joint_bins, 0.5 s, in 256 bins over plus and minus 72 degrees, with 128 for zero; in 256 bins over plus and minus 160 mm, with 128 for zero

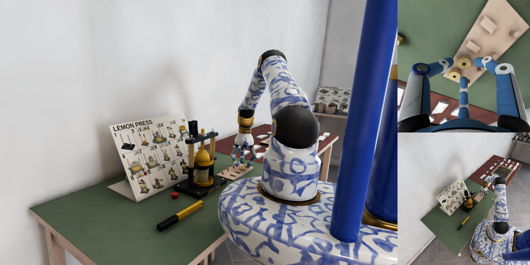R joints 69 56 8 80 -9 44 -46, 301 -497 48, 1 0 -100, 98 -21 1, 45, tips 0 -31 147, 26 15 147, -26 15 146. Torso joints 585. Base. Camera 24 691 493, 38 -89 -24, -92 -40 2

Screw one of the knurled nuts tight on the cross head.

127 133 127 126 127 125 128 43 128 136 128 122 124 128 133 125 128 128 128 128 128
